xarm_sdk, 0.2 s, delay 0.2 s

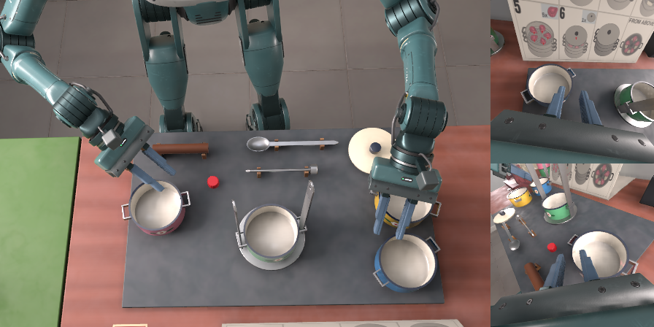R 463 -134 67, 55 61 -58, 74 -67 0, 28. L 638 259 97, 68 -29 -68, -39 -92 0, 28. Base. Camera 841 1 1004, -38 3 -93, 15 99 -3
right.set_servo_cartesian([463.5, -134.0, 66.8, -179.5, -54.8, 47.6])
right.set_gripper_position(218)
left.set_servo_cartesian([637.7, 259.3, 97.4, 179.8, -47.3, -23.0])
left.set_gripper_position(220)
base.move(0.0, 0.0, 0.0)

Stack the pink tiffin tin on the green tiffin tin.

right.set_servo_cartesian([476.7, -119.2, 48.0, -179.5, -54.8, 47.5])
left.set_servo_cartesian([637.5, 259.5, 97.6, 179.8, -47.3, -23.0])
base.move(-0.2, -0.2, 0.0)
